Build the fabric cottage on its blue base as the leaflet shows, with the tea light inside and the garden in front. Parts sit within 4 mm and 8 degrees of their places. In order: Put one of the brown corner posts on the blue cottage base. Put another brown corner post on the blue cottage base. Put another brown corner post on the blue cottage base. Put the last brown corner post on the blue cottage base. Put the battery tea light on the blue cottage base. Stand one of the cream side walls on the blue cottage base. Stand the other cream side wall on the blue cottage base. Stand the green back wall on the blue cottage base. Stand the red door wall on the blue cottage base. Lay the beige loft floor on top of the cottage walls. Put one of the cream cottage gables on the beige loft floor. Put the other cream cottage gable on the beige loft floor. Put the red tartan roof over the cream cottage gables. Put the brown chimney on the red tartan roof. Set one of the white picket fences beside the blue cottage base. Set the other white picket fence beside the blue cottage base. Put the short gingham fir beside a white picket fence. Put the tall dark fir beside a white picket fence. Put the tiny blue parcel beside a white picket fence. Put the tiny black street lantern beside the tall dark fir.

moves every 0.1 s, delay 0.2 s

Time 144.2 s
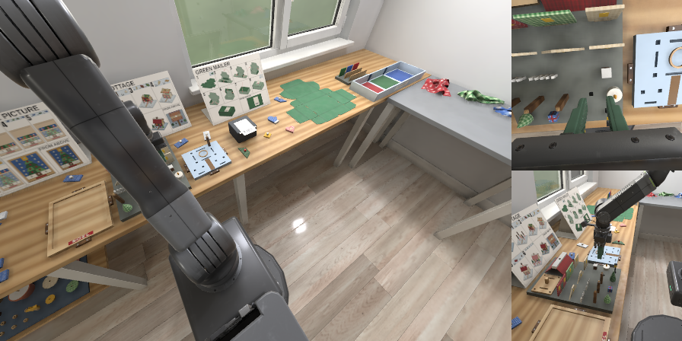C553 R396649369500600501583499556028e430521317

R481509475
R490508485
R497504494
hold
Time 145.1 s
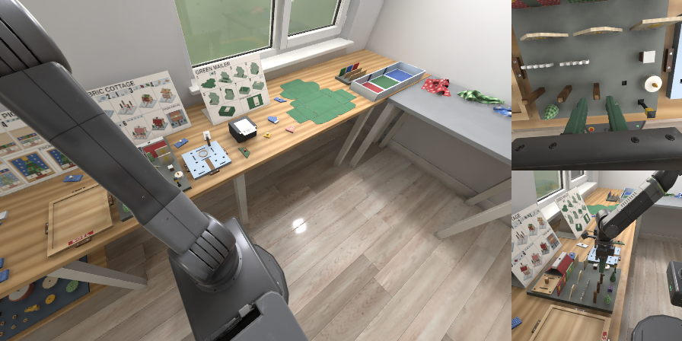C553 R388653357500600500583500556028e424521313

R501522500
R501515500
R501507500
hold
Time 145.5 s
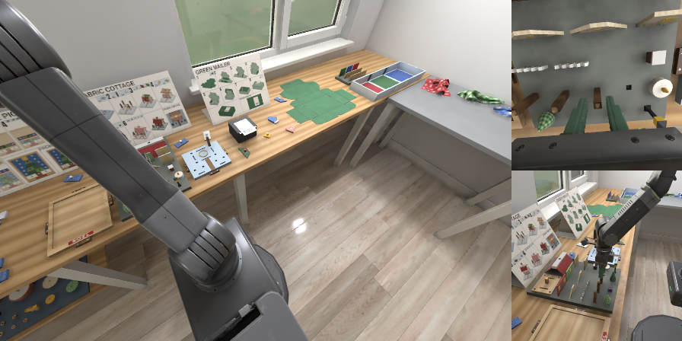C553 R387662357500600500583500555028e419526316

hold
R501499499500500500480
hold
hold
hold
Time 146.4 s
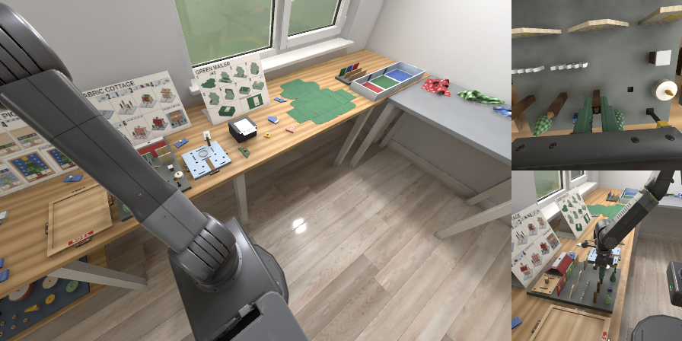C553 R387663357500600500583500555011e417527317

R500499500500500500490
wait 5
R501495499
R501488499
R506481507
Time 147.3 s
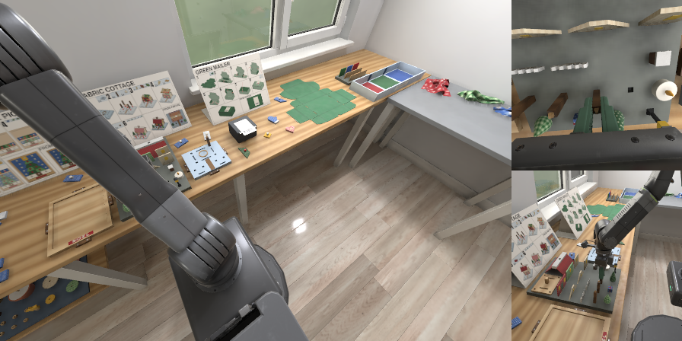C553 R387663357500600500583500555011e417527317

R513476520
R520479532
R525487541
R528494545
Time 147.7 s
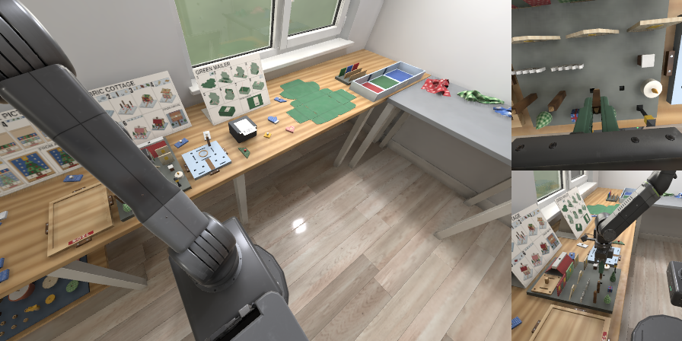C553 R390656361500600500583500555011e423523317

R528498546
R528500546
R528502546
R527505546
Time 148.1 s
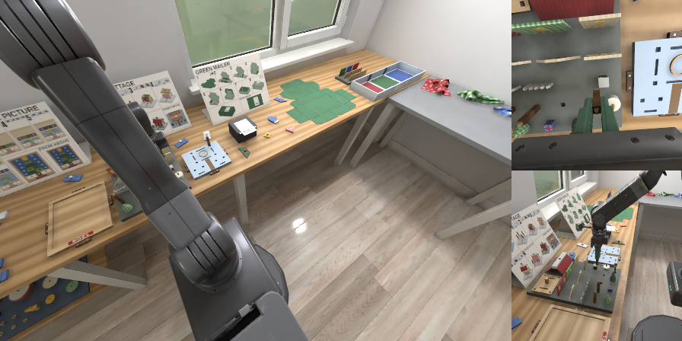C553 R401652381500600500583500555011e429525326

R527508545
R524511538
R517514526
R509511515
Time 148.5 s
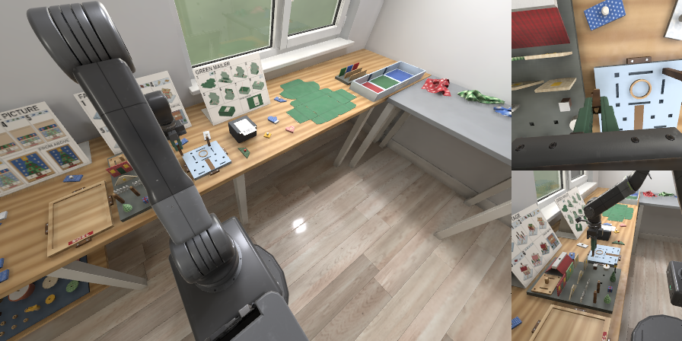C553 R413655401500600499583500555011e433531339

R504505505
R501500500
hold
hold
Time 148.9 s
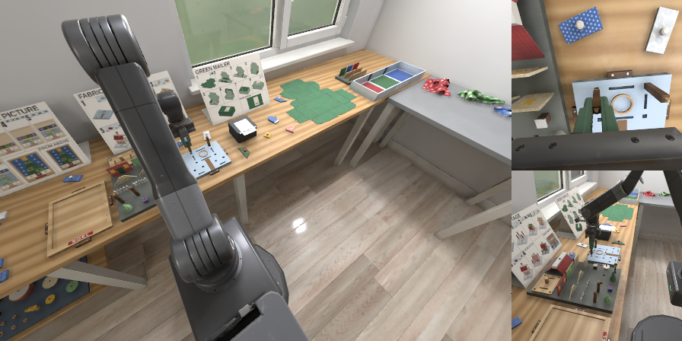C553 R418660409500600500583500555011e434535346

R500502499
R500504498
R500505498500499501500
R500506499
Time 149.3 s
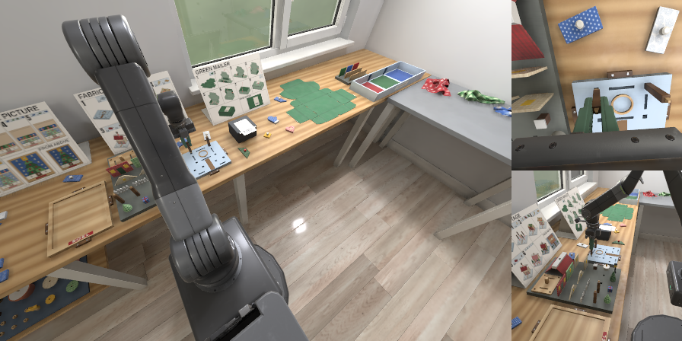C553 R418660409500600500583500555011e434535346

R500506500500500500500
R499505500
R500503499
hold
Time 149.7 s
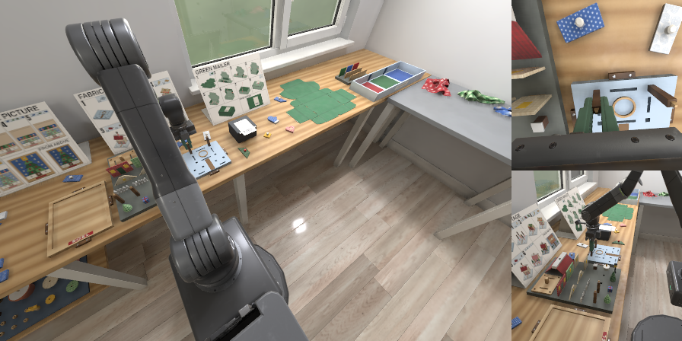C553 R417663409500600500583500556011e433537347

R500500500
hold
R500500500501500500511
hold
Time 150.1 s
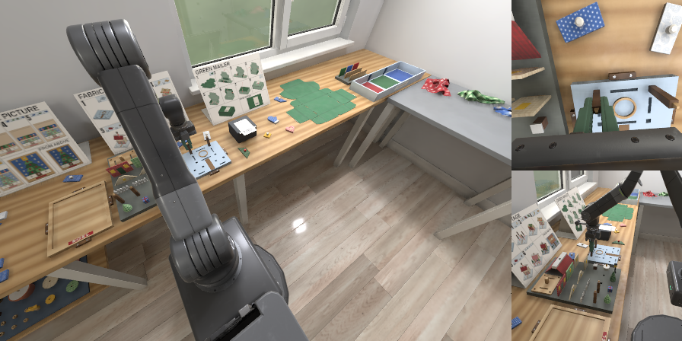C553 R417663409500600499583500556011e433537348

hold
hold
hold
hold
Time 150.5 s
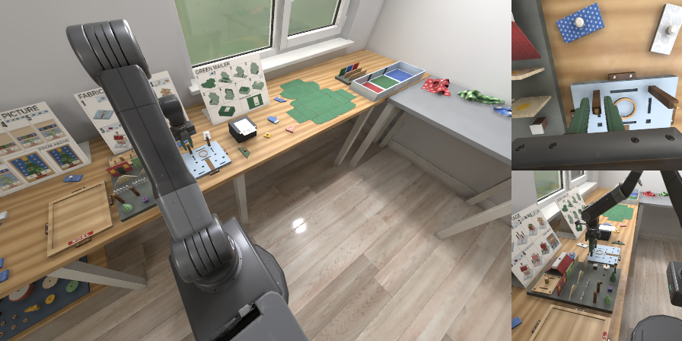C553 R417664409500600500583500556022e433537348

R500496499
R500482499
R498468496500500500506
R489468482
R477477467
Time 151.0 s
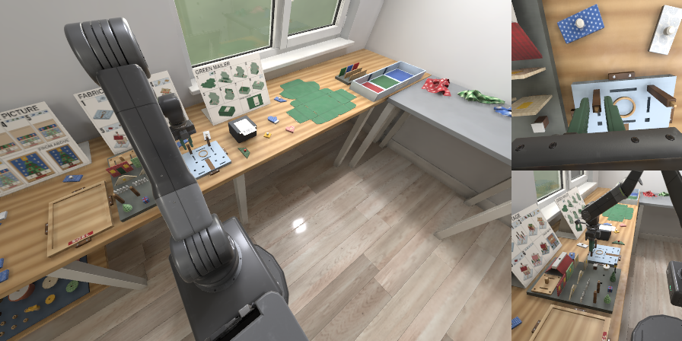C553 R417658409500600500583500556022e435533344

R471486459
R470491457
R470494456
R469496456
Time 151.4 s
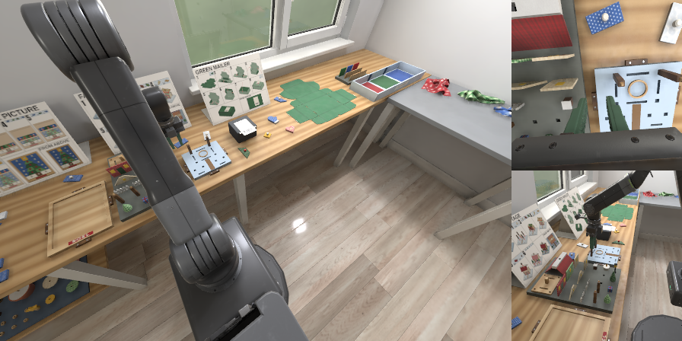C553 R407650395500600501583500556028e432526331

R470497456
R470499456
R469500457
R469501457
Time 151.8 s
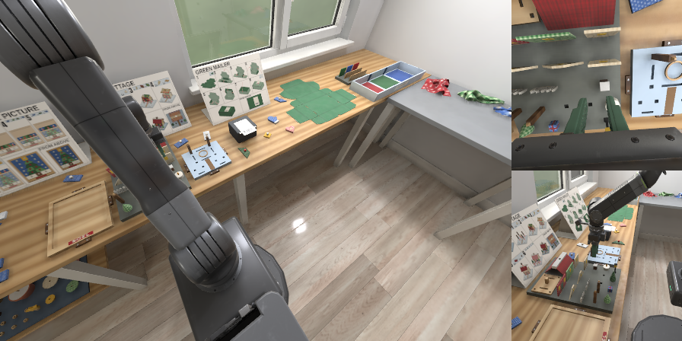C553 R394648376500600501583499556028e427522319

R470503457
R472505458
R478508467
R486510478
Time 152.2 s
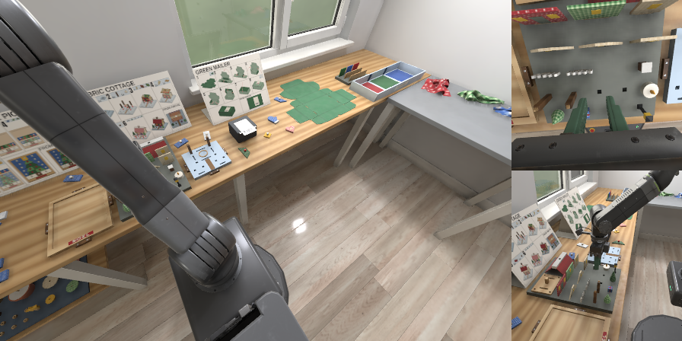C553 R380649357500600501583499556028e422522310

R494507490
hold
hold
R501499500
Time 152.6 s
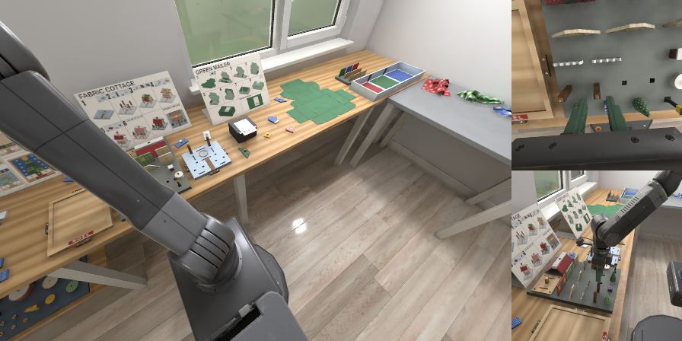C553 R375653348500600501583500556028e418523308

R501501500
R501511500
R501521500
R501523500
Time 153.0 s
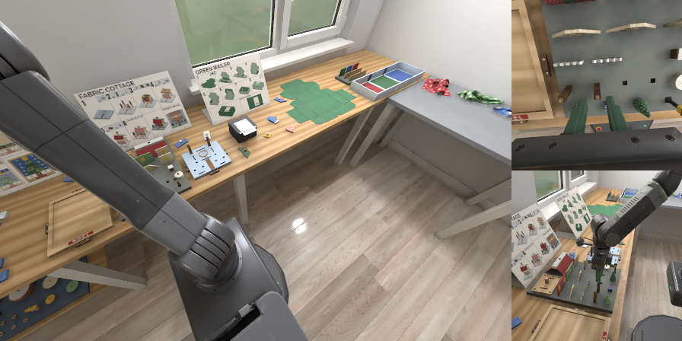C553 R374653349500600500583500556028e418523308

R501519500
R501511500
hold
hold
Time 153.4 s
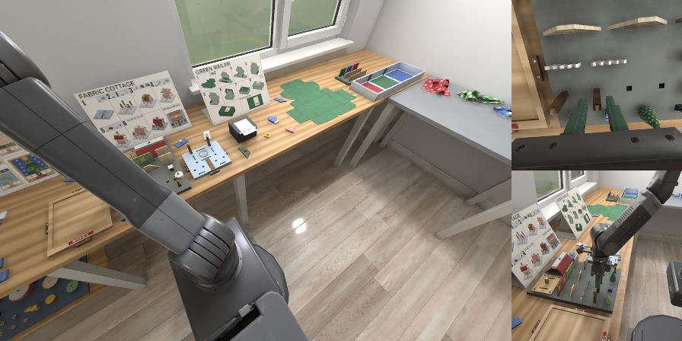C553 R375662349500600500583500556028e412528311

R501499500500500500480
hold
hold
hold
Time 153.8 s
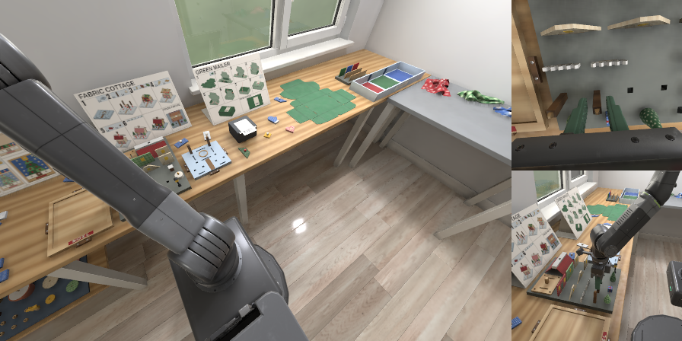C553 R374663349500600500583500556028e412528312

hold
R501499499
hold
hold
R501499500500500501490
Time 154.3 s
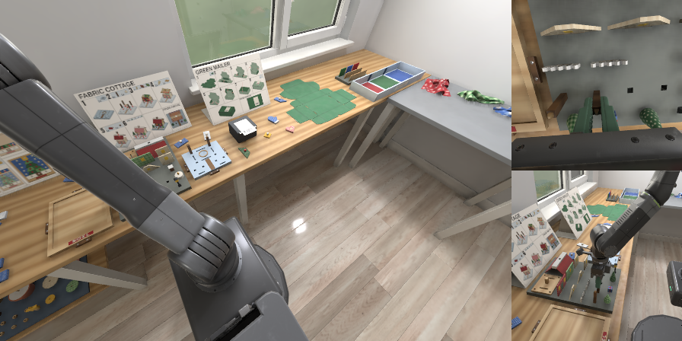C553 R374663349500600500583500556011e412528312

hold
hold
hold
R501498499
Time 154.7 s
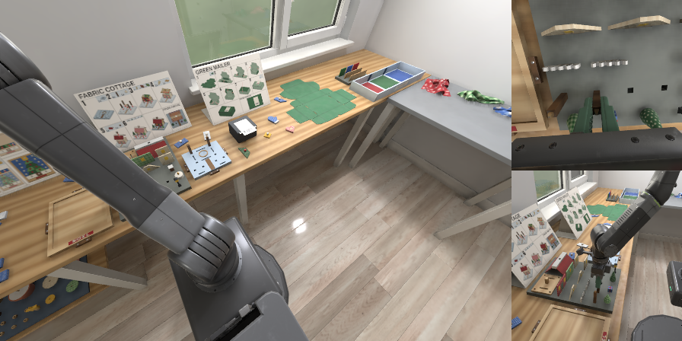C553 R374663349499600500583500556011e412528312

R501492499
R504484501
R514480510
R526480520
R535484527
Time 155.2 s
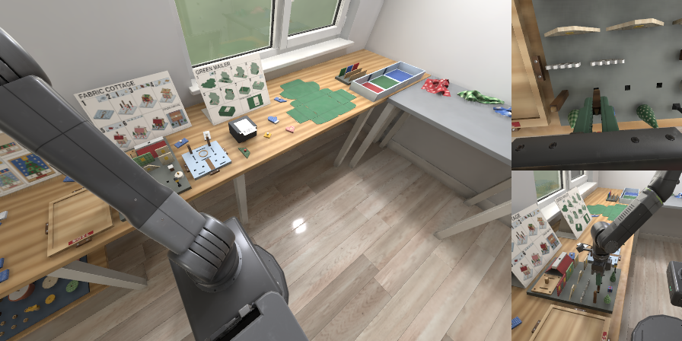C553 R376659350499600500583500556011e414526311

R540490530
R542494532
R542496533
R542498532
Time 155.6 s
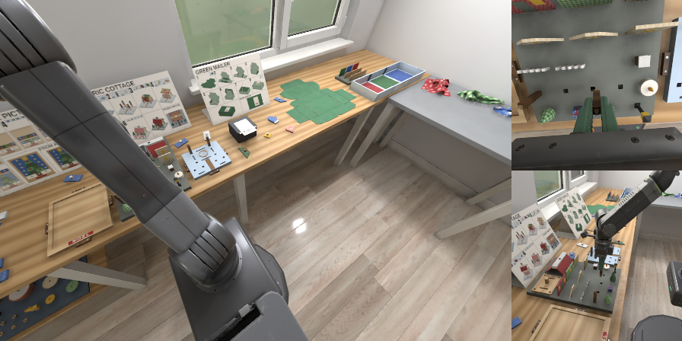C553 R391653362499600500583501556011e424522315

R542499532
R542500532
R542501533
R542501533
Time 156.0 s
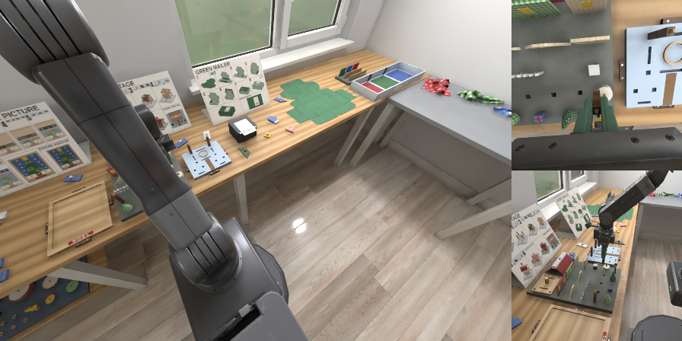C553 R409652377499600500583501556011e433521323

R542502532
R541504532
R541505532
R541506532
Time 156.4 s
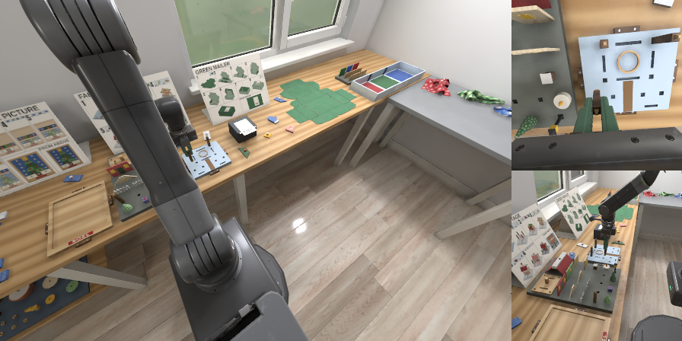C553 R430654393499600500583501556011e442524335

R539508530
R530510523
R520511515
R510507507
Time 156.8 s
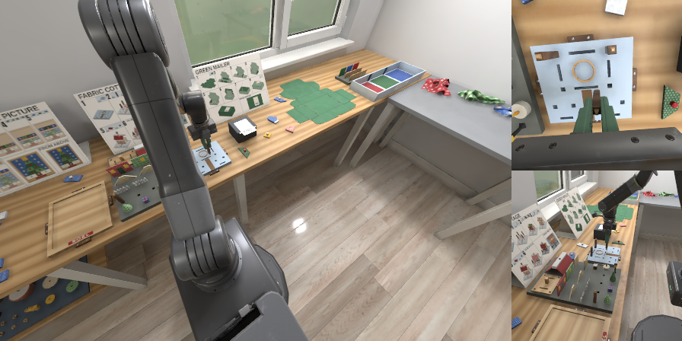C553 R446658406499600500583501556011e449529345

hold
hold
hold
hold
